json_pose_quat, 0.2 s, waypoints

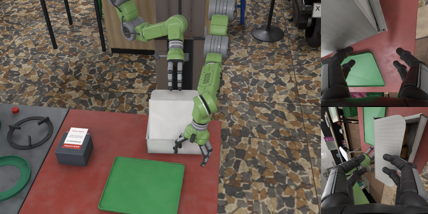R 446 1 247, 77 1 -64, -64 0 -77, 40, tips 18 -28 147, 18 28 146, -18 28 147, -18 -28 147. L 642 71 63, 9 -17 -98, 43 90 -12, 100, tips 18 58 147, 18 -58 147, -18 -58 147, -18 58 147. Base. Camera 1581 69 1179, -73 -9 -68, -8 100 -4
{"right": {"position": [0.446, 0.001, 0.247], "rotation": [0.301, -0.643, 0.639, -0.297], "gripper": 0.040, "thumb": [0.018, -0.028, 0.147], "index": [0.018, 0.028, 0.146], "middle": [-0.018, 0.028, 0.147], "ring": [-0.018, -0.028, 0.147]}, "left": {"position": [0.642, 0.071, 0.063], "rotation": [0.061, 0.214, 0.972, -0.076], "gripper": 0.100, "thumb": [0.018, 0.058, 0.147], "index": [0.018, -0.058, 0.147], "middle": [-0.018, -0.058, 0.147], "ring": [-0.018, 0.058, 0.147]}, "base": [0.000, 0.000, 0.000]}

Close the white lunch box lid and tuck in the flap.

{"right": {"position": [0.449, 0.000, 0.234], "rotation": [0.301, -0.645, 0.637, -0.296], "ring": [-0.018, -0.028, 0.146]}}
